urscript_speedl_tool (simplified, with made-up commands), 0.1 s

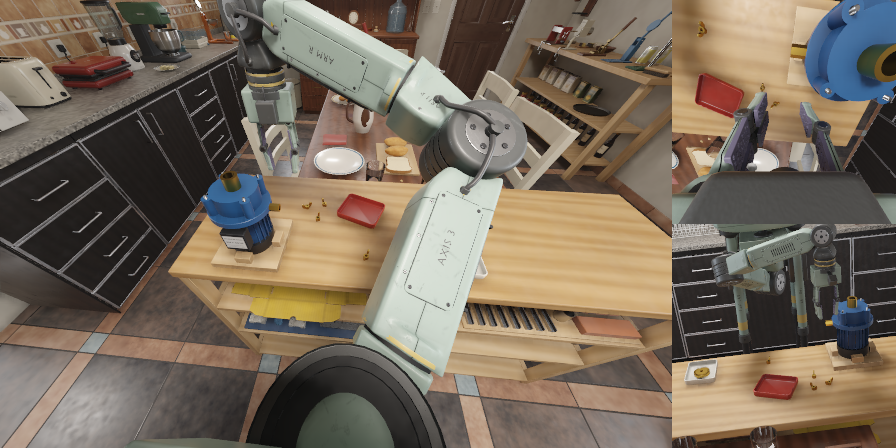R -119 268 444, 0 100 0, -100 0 -1, 42. Base. Head 5 47. Camera 490, 0 73 68, 100 0 0

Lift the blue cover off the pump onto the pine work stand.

speedl(in_tool([0.112, 0.209, -0.097, 0.00, 0.00, 0.00]), a=5)
rq_move(156)
set_base([0.000, 0.000, 0.00])
set_head([0.00, 0.00])
